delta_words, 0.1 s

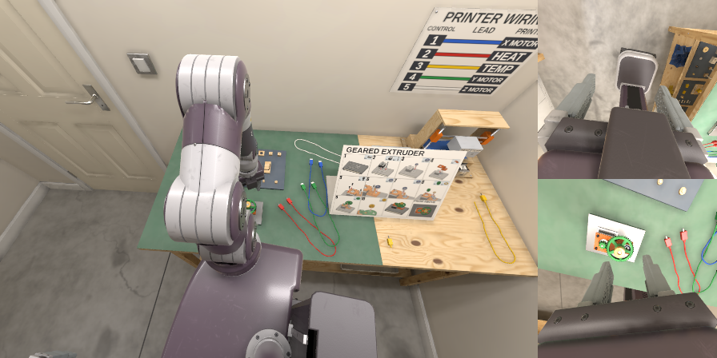R -67 670 374, 0 100 1, 92 0 39, 46. L -466 632 -131, 0 100 0, 18 0 98, 94. Base. Head -79 58. Camera 1704, 0 85 53, 100 0 0

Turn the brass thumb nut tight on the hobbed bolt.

R left 3 up 24 near 5 tipaway 0 L right 0 tipaway 0 B500500500
